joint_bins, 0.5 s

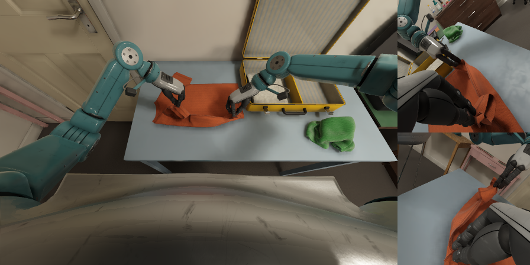R joints 88 42 -108 87 127 -52 -64, 439 -152 68, -20 -1 -98, -4 100 0, 0, tips 12 39 125, 21 51 126, 4 53 126. L joints 44 23 -33 100 68 -90 -42, 455 94 114, -1 0 -100, -4 100 0, 0, tips 15 -44 125, 23 -52 126, 7 -45 124. Torso joints 303. Base. Head 1 66. Camera 129 1 554, 41 0 -91, 1 -100 0

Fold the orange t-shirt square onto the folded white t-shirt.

116 104 136 74 148 91 114 0 128 128 128 128 128 128 128 128 128 136 120 126 90 133 130 109 0 128 128 128 128 128 128 128 128 128 128 128 128 128 128 128
